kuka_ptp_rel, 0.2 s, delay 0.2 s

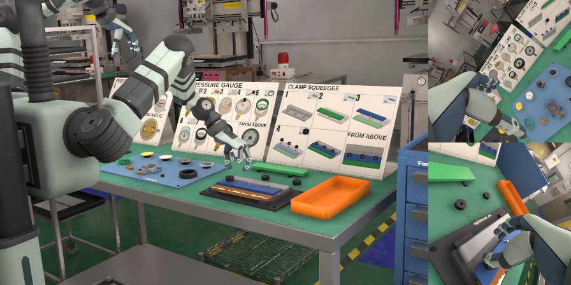R joints 130 6 32 97 71 -18 56, 515 -250 872, 1 0 -100, 24 -97 0, 37, tips 13 14 105, 20 64 105, 5 64 105, -8 33 55. L joints 170 17 56 86 75 -42 -28, 442 124 1218, 0 0 -100, -100 0 0, 81, tips 13 10 103, 18 -89 104, 3 -89 105, -11 -90 102. Torso joints 627. Base. Camera -610 -1126 1298, 74 63 -24, 64 -77 -6

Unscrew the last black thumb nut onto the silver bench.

R: PTP_REL {A1 -4.64, A2 -5.63, A3 -10.73, A4 -10.86, A5 -0.47, A6 -21.79, A7 10.88}
L: PTP_REL {A1 0.03, A2 0.18, A3 0.08, A4 0.26, A5 -0.01, A6 0.11, A7 0.13}
